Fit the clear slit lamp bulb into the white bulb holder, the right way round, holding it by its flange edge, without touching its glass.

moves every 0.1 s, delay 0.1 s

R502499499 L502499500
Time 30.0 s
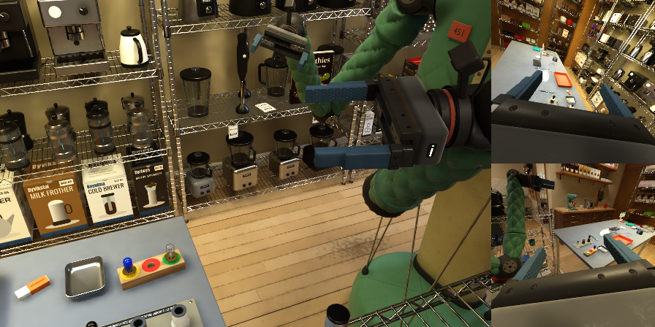C533 R519576490476507403407470520110e579665612 L520549353400507503502485599110e584635437

R499501496501501499500
R496505491503502498500
R489513480507504495500
R482522468510506492497
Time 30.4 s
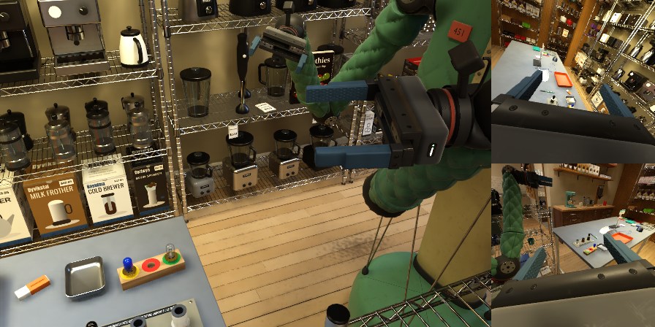C533 R517578487475510404407471521110e578665610 L520549353400507503502485599110e585635437

R477527461512507490500
R475529459513508490492
R475529460512509490500e476500455 L502498499
R476529460510509490493e481501453
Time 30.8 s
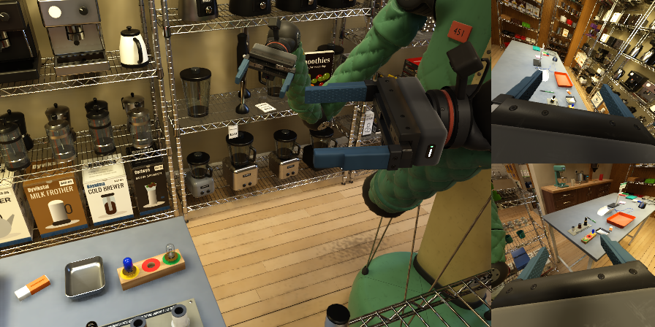C533 R508588473469527409406479526099e568665597 L520549353400507503502485599110e585635437

R476529459509508491500e483500454
R475529459509508491492e484498455
R475529461508508492500e488498456
R476528461507509492492
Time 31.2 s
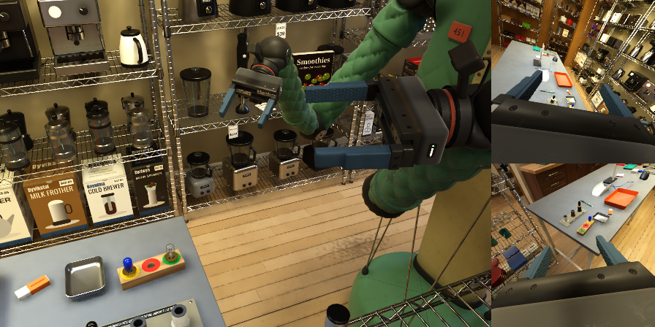C533 R496602454463545419407489536084e561665579 L520549353400507503502485599110e584635437

R476529460506509493500
R476528461505508493492
R475529460505508494500
R476528461504508495493e497496458
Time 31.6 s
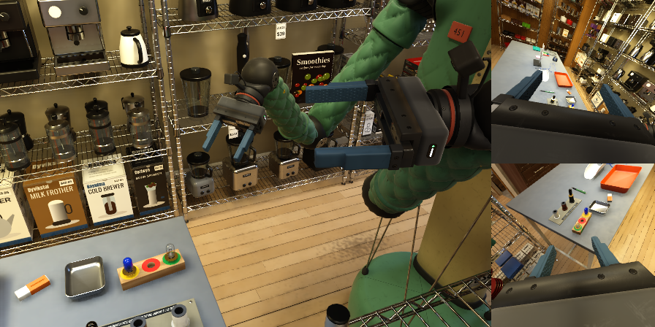C533 R486615438460556428411495546068e558664562 L520549353400507503502485599110e584635437

R476528461503509495500
R476529461502509496492
R476528462502508497500
R476528462502508497497e480483479
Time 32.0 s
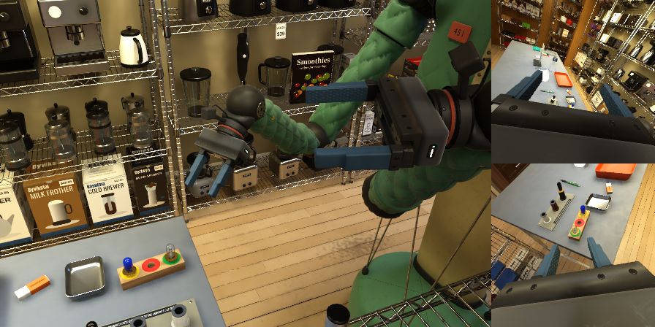C533 R475628421455562436417499556053e558663546 L520549353400507503502485599110e584635437

R478524465501508498500e467475494
R479521471500507499500e464473501
R485517478499505500500e470476500
R489512486500504500500e481483497
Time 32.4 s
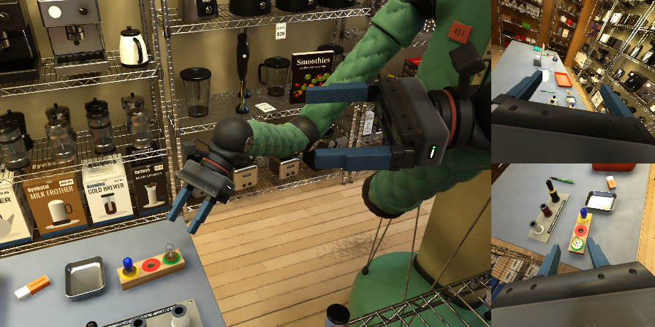C533 R466638406451564442423500564050e548654541 L520549353400507503502485599110e584635437

R494506491e491490493
R498502495e497496493
hold
R500499500
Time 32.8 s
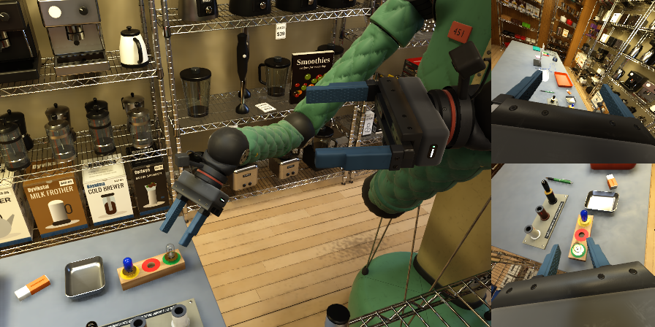C533 R464641403449565443425500566050e543650541 L520549353400507503502485599110e584635438

hold
hold
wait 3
R502497501
hold
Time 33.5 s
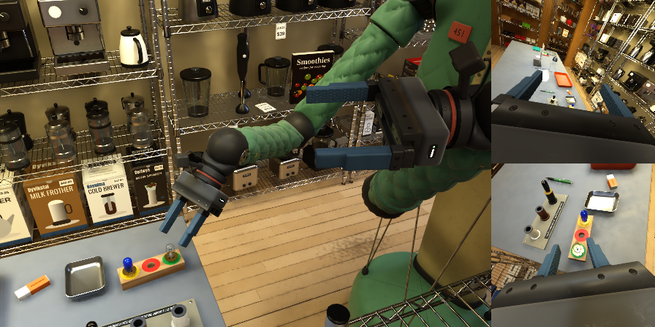C533 R464641403449565443425500566050e543650541 L520549353400507503502485599110e584635437

hold
hold
R500501500500500500497
R498504499
R496510497499501500495
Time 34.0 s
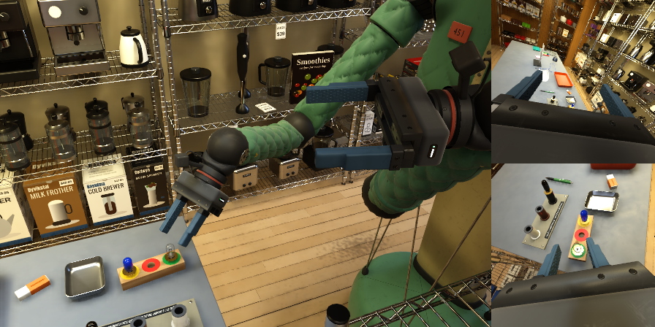C533 R464642403449565443425500566047e543650541 L520549353400507503502485599110e584635437

R495514496499501500494
R496516496
R497515497e497497498
R499512499e496497500
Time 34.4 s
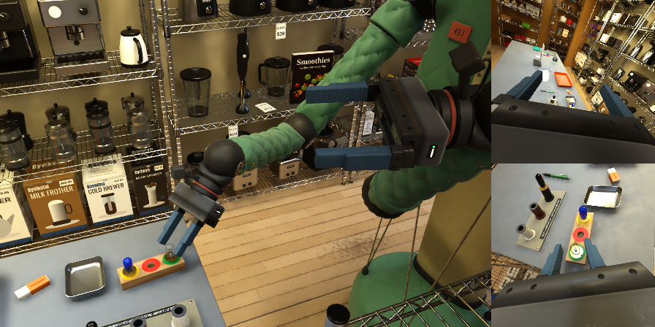C533 R461648401449564443426500567041e544651540 L520549353400507503502485599110e584635437

R499508500e497497499
R501504500
hold
R501499501
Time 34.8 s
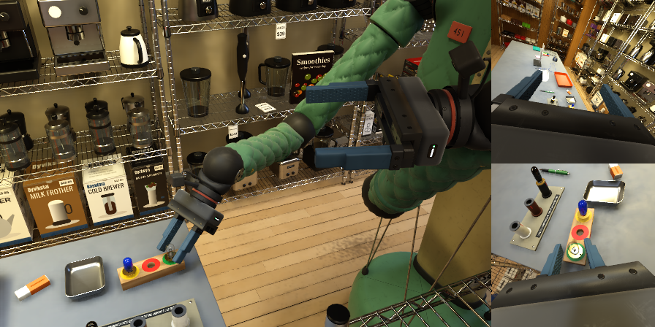C533 R461652401449564443426500567041e544651541 L520549353400507503502485599110e584635437

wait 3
R500499500
R500500500500500500495
R500500500
R500500500
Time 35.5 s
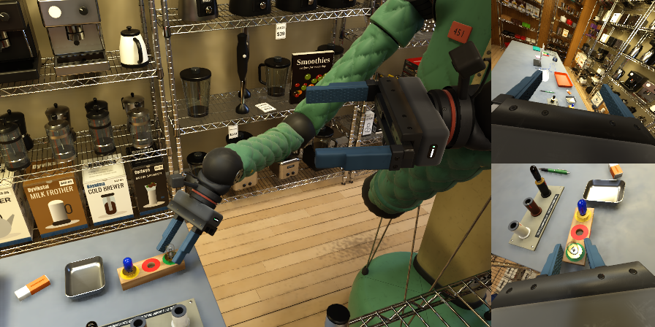C533 R461652401449564443426500567041e544651541 L520549353400507503502485599110e584635437

R501499500500500501495
hold
R501498501500500500495
hold
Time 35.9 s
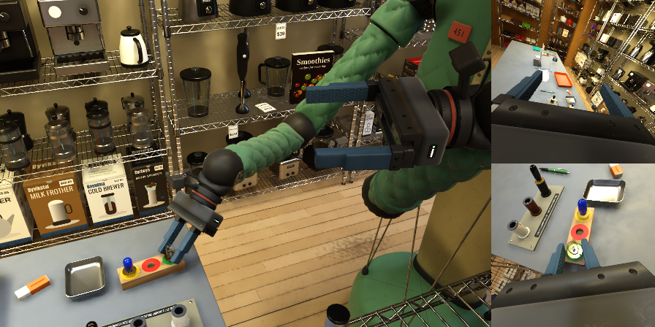C533 R461653401449564443426500567027e544651541 L520549353400507503502485599110e584635437

R500498501500500500495
hold
R501498500500500500495
R501497500500500500504
R501495500
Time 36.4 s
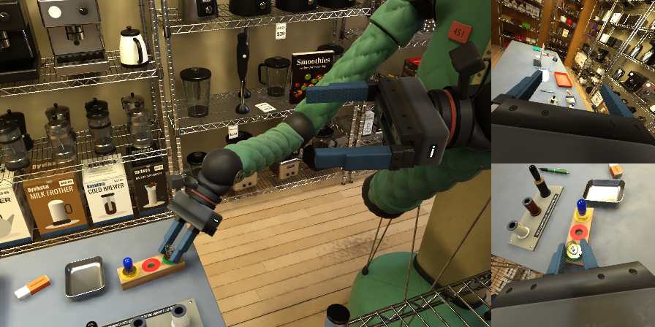C533 R460653401449564443426500567027e544651541 L520549353400507503502485599110e584635437

R501493501
R501492501
R501490501
R502486499500498500500
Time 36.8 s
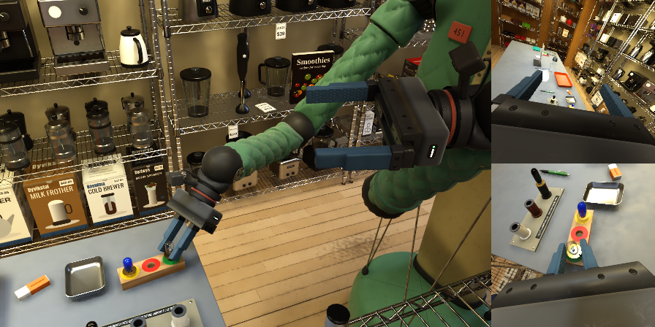C533 R460651401449564443426500567027e543650541 L520549353400507503502485599110e584635437

R502480498500496500500
R504477491500491500500
R506477481500485500500
R508483474500481500500
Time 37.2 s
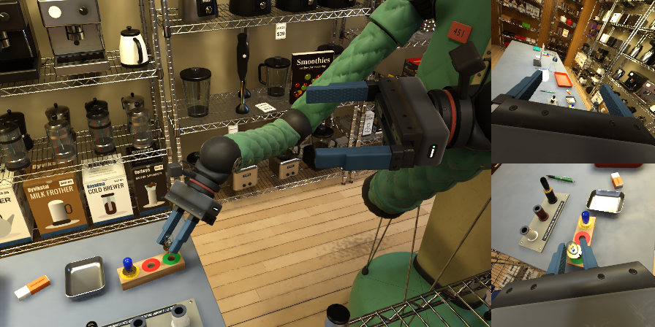C533 R461644399452564440422500562027e540647540 L520549353400507503502485599110e584635437

R509490472500480500500
R510496473499480500500
R510497474499480500500
R510498475500479500500
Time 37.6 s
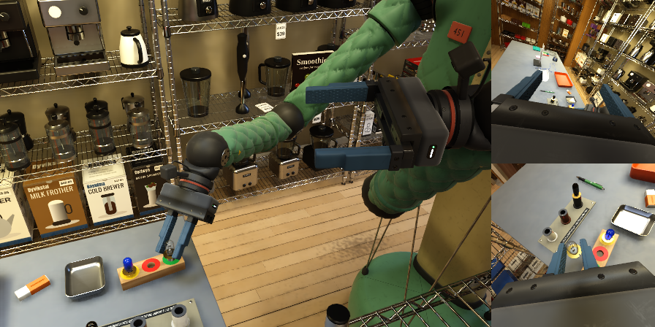C533 R464640388470564429408500539027e533640537 L520549353400507503502485599110e584635437

R510498475500479500500
R509498475500479500500e494481470
R510498473500480500500e496480465
R511499473500481500500
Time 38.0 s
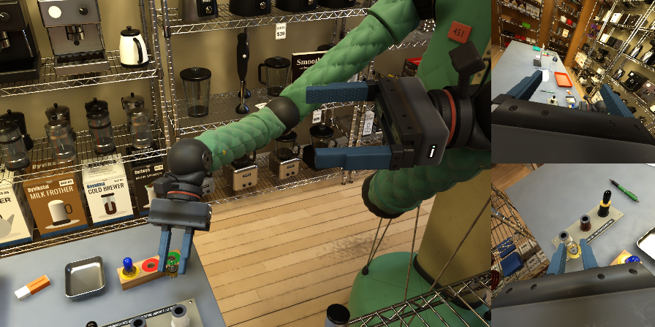C533 R467640379489564424401500514027e529632529 L520549353400507503502485599110e584635437

R510499474500483500500
R509502477500485500500
R507505482500489500500
R504506490500493500500
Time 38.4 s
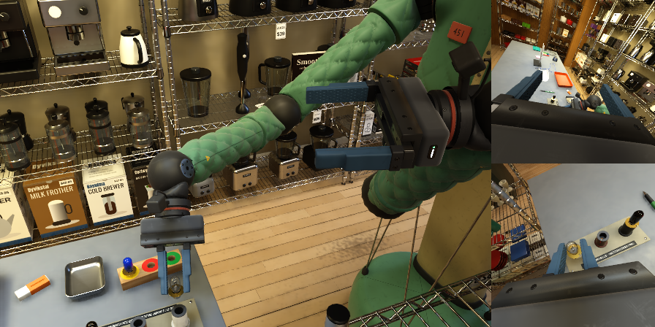C533 R471641366512564424401500485027e528624517 L520549353400507503502485599110e584635437

R503504496
R501502501 L501498502
hold
hold
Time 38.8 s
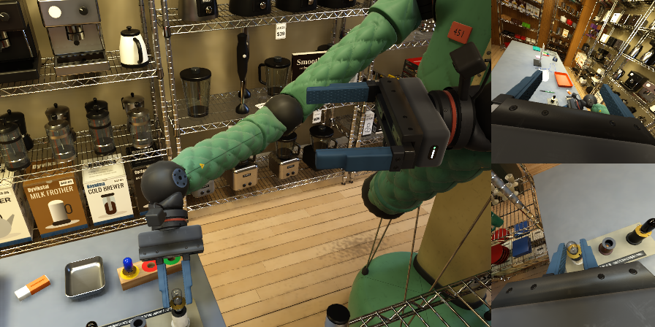C533 R472643363517564425402500479027e529623513 L520549352400507503502484599110e584635438

hold
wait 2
R500497502 L501498501
hold
hold
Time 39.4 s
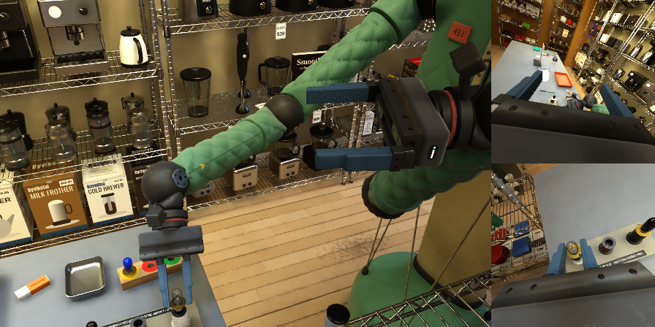C533 R472643363516564425402500479027e529623513 L520549353400507503502485599110e584635437

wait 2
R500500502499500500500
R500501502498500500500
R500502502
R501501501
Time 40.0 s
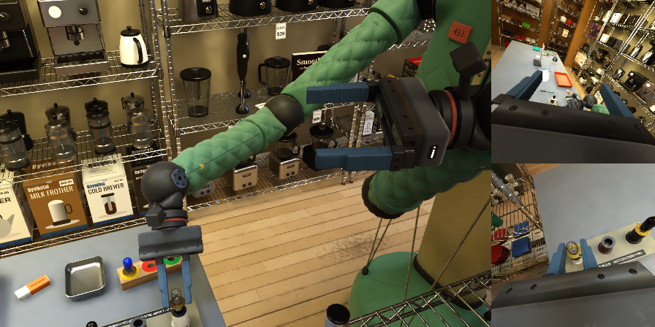C533 R472644364516563424402500479027e529623513 L520549353400507503502485599110e584635437

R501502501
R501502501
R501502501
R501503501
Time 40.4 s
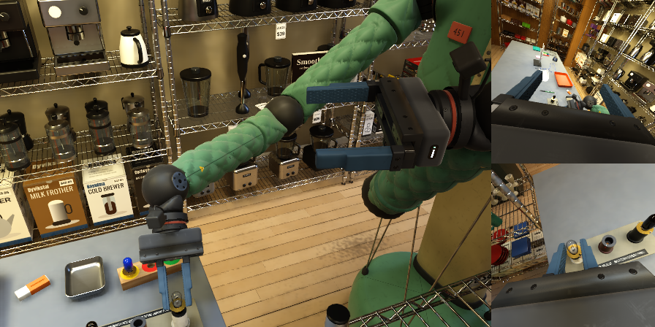C533 R472645364517563424402500479027e529624513 L520549353400507503502485599110e584635437

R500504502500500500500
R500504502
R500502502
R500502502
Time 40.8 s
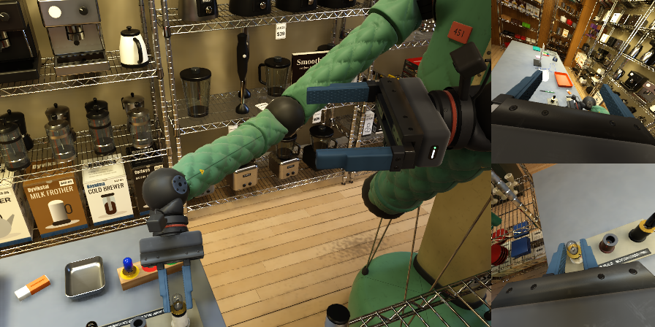C533 R472647364517563424402500478027e530625513 L520549352400507503502484599110e584635437

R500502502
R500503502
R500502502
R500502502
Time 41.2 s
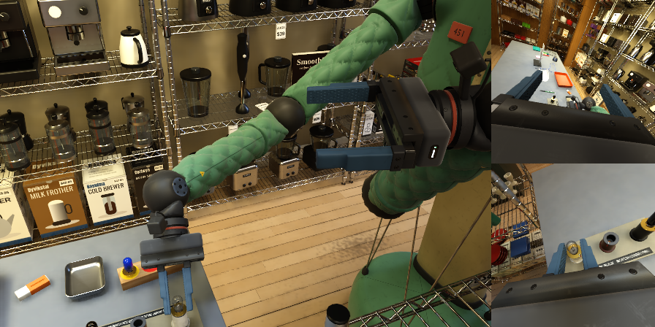C533 R472648364517562424402500479027e530625513 L520549353400507503502485599110e584635437

hold
R500502502
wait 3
R500501501501500500515
hold
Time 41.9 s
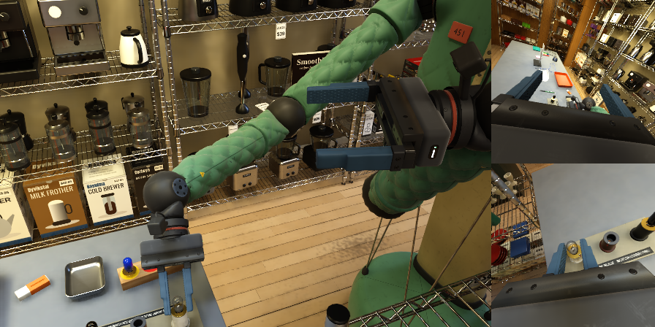C533 R472649364517562423402500479027e530625513 L520549353400507503502485599110e584635437

hold
R502497501
R502495502500500501505 L502497502
R501490507
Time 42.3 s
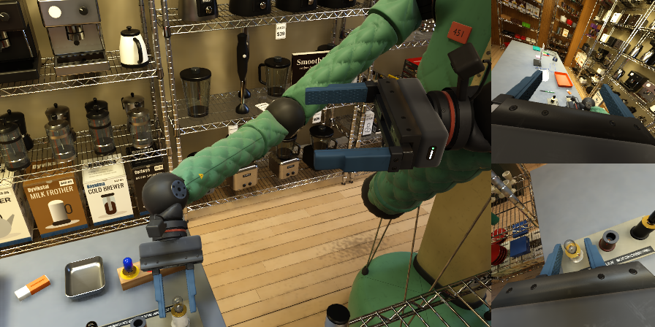C533 R472650364517563424402500479042e530625513 L520549352400507503502484599110e584635437

R499482512500500500503
R496473519e494496506
R495466524500500500503
R496463526
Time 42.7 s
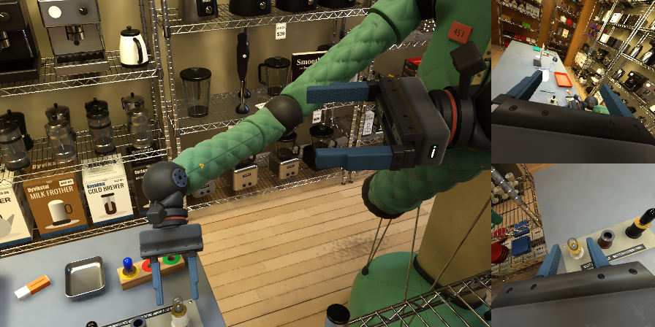C533 R471644368516563424402500479050e528625517 L520549353400507503502485599110e584635438

R496462526500500500504
R496466523
R497474518499499500503
R498483511
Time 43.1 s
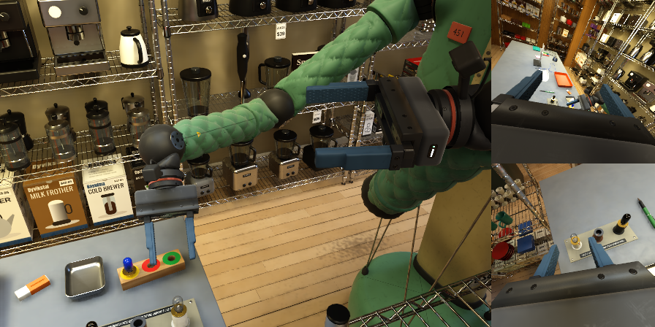C533 R469629378516563424402500479057e523623526 L520549353400507503502485599110e584635437

R500490506
L502499500
hold
hold
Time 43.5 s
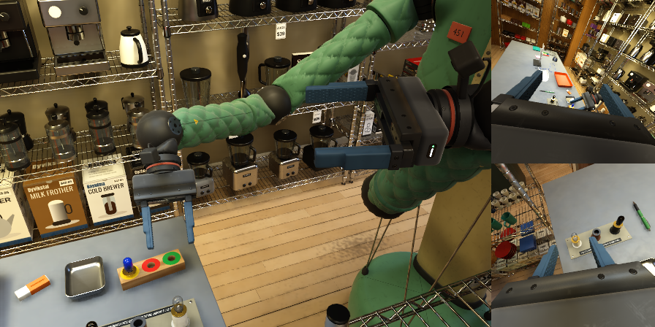C533 R468625381517562424402499478060e522623528 L520549353400507503502485599110e584635437

hold
hold
L501498500
R502498499
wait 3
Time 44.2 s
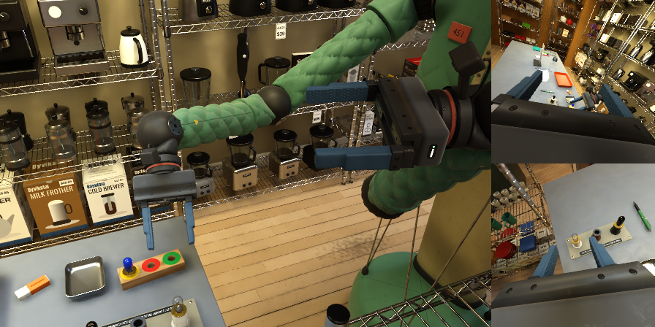C533 R469625380517562424402500478060e522622528 L520549353400507503502485599110e584635437

hold
hold
hold
hold
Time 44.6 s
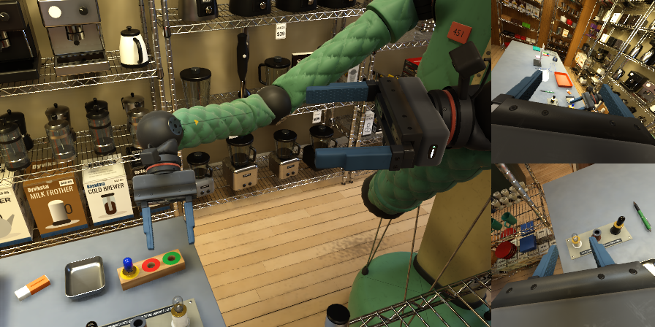C533 R469625380517562424402500478060e522622528 L520549353400507503502485599110e584635437

hold
hold
hold
hold
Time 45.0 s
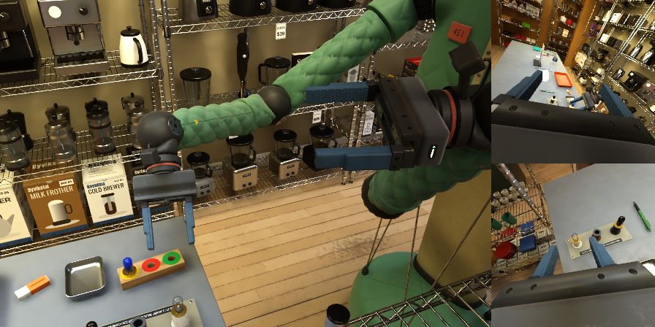C533 R469625380517562424402500478060e522623528 L520549353400507503502485599110e584635437

done
